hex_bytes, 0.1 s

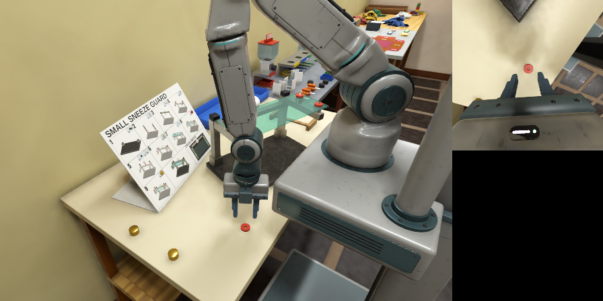R 40 567 533, 0 100 0, 100 0 -9, 42. Base. Camera 630, -1 56 83, 100 2 0

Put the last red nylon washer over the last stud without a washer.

7FD8038108008008009F0800800800
